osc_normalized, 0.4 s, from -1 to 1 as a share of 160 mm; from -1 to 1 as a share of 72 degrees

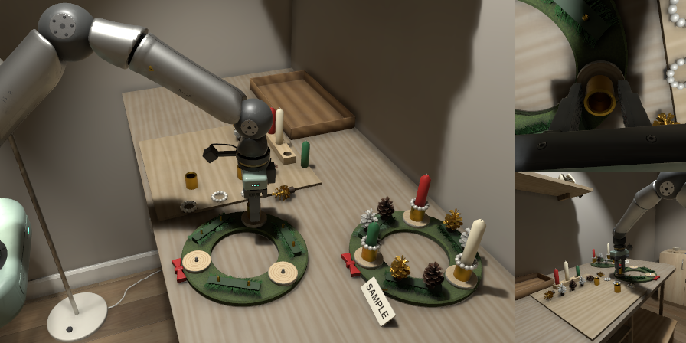R 624 -34 932, -1 0 -100, 24 97 0, 37. Camera 387 -767 1572, 26 78 -57, 94 -33 -1

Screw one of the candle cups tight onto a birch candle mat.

[0.000, 0.001, -0.002, 0.006, 0.000, 0.607, 0.33]
